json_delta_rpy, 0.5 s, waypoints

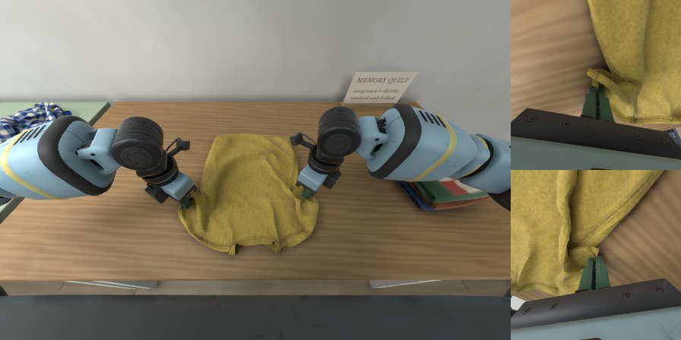R 455 -144 815, -3 3 -100, 75 -66 -4, 3. L 424 188 815, -3 -5 -100, -50 -87 6, 3. Base. Head 0 52. Camera 213 0 1226, 62 0 -79, 0 -100 0

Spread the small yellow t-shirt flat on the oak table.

{"right": {"position": {"x": 1.5, "y": -4.6, "z": 4.4}, "rotation": {"roll": 1.0, "pitch": 0.0, "yaw": -2.3}, "grip": 0.05}, "left": {"position": {"x": 1.9, "y": 4.7, "z": 5.2}, "rotation": {"roll": -1.0, "pitch": -0.5, "yaw": 0.5}, "grip": 0.04}, "head": {"pan": 0.1, "tilt": 0.0}}
